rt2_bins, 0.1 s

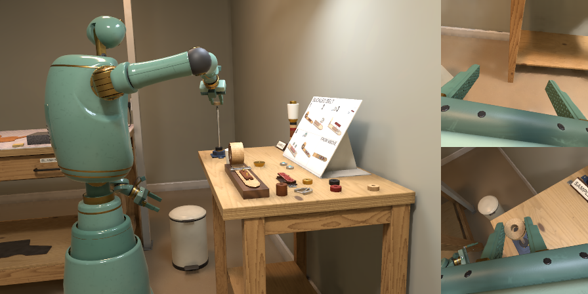R 558 4 1118, 41 60 -69, 83 -56 0, 33. L 295 226 599, 81 -22 -54, -33 -94 -12, 110. Base. Camera -79 -1557 1201, 38 91 -17, 92 -39 -4

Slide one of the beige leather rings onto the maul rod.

0 128 128 125 128 128 128 205 128 128 128 128 128 128 0 128 128 128
